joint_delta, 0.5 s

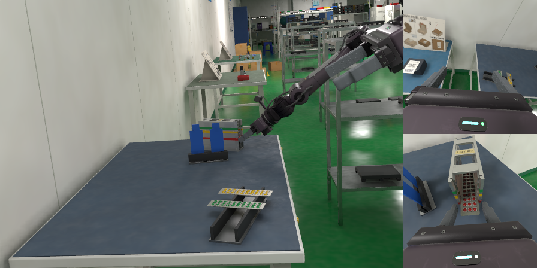R joints 43 86 -83 74 0 -9 -73, 519 -693 54, 71 -36 -60, -46 -89 0, 58. L joints -35 72 76 141 -71 -5 -61, 452 316 401, 85 -18 -49, -18 -98 6, 110. Torso joints 731. Base. Camera 693 1102 502, 0 -97 -23, -100 2 -8

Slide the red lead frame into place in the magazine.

R474553485584536468513500
